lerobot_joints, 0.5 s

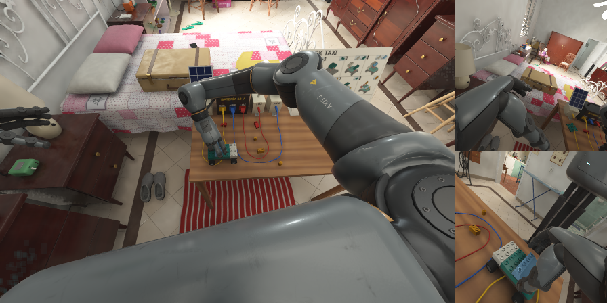R joints 83 24 -105 58 -59 98 37, 463 -56 92, -3 -17 -98, -99 -15 5, 70, tips 16 4 124, 27 89 125, 6 90 124, -13 40 66. L joints -67 85 45 110 -22 30 167, 467 390 325, 24 -77 -59, -95 -31 1, 96, tips 17 13 122, 29 -106 123, 6 -107 125, -18 -107 121. Torso joints 681. Camera 115 -15 639, 49 -11 -86, -22 -97 0
{"right_j1.pos": 83.0, "right_j2.pos": 23.9, "right_j3.pos": -104.5, "right_j4.pos": 57.7, "right_j5.pos": -58.6, "right_j6.pos": 98.0, "right_j7.pos": 37.4, "right_grip.pos": 72, "right_thumb_x.pos": 16.5, "right_thumb_y.pos": 3.5, "right_thumb_z.pos": 123.7, "right_index_x.pos": 27.5, "right_index_y.pos": 89.5, "right_index_z.pos": 124.5, "right_middle_x.pos": 5.6, "right_middle_y.pos": 89.6, "right_middle_z.pos": 124.4, "right_ring_x.pos": -13.1, "right_ring_y.pos": 40.3, "right_ring_z.pos": 66.3, "left_j1.pos": -67.2, "left_j2.pos": 85.2, "left_j3.pos": 44.8, "left_j4.pos": 109.9, "left_j5.pos": -22.0, "left_j6.pos": 29.9, "left_j7.pos": 167.3, "left_grip.pos": 100, "left_thumb_x.pos": 16.9, "left_thumb_y.pos": 12.7, "left_thumb_z.pos": 122.0, "left_index_x.pos": 29.1, "left_index_y.pos": -106.0, "left_index_z.pos": 123.5, "left_middle_x.pos": 5.6, "left_middle_y.pos": -106.9, "left_middle_z.pos": 124.6, "left_ring_x.pos": -18.0, "left_ring_y.pos": -107.0, "left_ring_z.pos": 121.0, "t1.pos": 680.8}

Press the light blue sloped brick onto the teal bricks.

{"right_j1.pos": 83.2, "right_j2.pos": 23.7, "right_j3.pos": -104.5, "right_j4.pos": 57.4, "right_j5.pos": -58.8, "right_j6.pos": 98.6, "right_j7.pos": 36.2, "right_grip.pos": 59, "right_thumb_x.pos": 16.5, "right_thumb_y.pos": 11.5, "right_thumb_z.pos": 123.6, "right_index_x.pos": 26.5, "right_index_y.pos": 80.4, "right_index_z.pos": 124.5, "right_middle_x.pos": 5.6, "right_middle_y.pos": 81.6, "right_middle_z.pos": 124.4, "right_ring_x.pos": -13.3, "right_ring_y.pos": 40.3, "right_ring_z.pos": 66.5, "left_j1.pos": -67.2, "left_j2.pos": 85.1, "left_j3.pos": 44.8, "left_j4.pos": 110.0, "left_j5.pos": -22.0, "left_j6.pos": 29.9, "left_j7.pos": 167.2, "left_grip.pos": 100, "left_thumb_x.pos": 16.8, "left_thumb_y.pos": 12.6, "left_thumb_z.pos": 122.0, "left_index_x.pos": 29.1, "left_index_y.pos": -105.9, "left_index_z.pos": 123.5, "left_middle_x.pos": 5.6, "left_middle_y.pos": -106.9, "left_middle_z.pos": 124.6, "left_ring_x.pos": -18.0, "left_ring_y.pos": -107.0, "left_ring_z.pos": 121.0, "t1.pos": 680.8}
